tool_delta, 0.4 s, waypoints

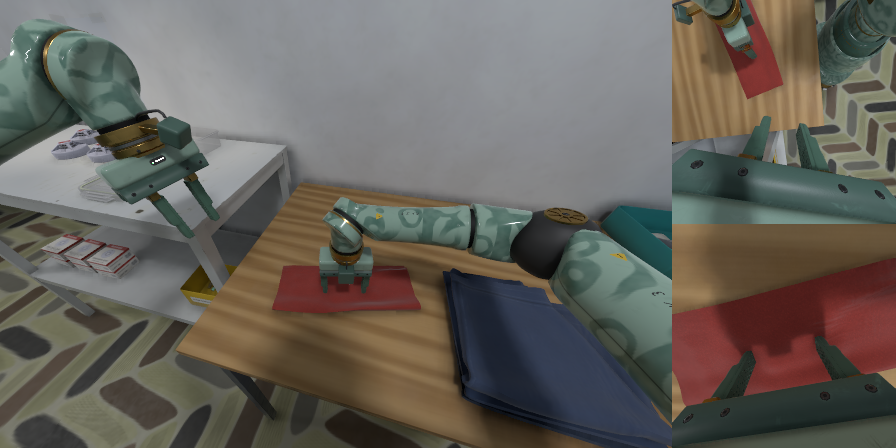R 21 471 320, 0 100 1, 100 0 0, 82. L -224 232 283, 25 97 -6, -56 9 -82, 36. Base. Head 0 40. Camera 1265, 0 64 77, 100 0 0

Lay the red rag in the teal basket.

R500500501500500500494 L500500500 B500500500
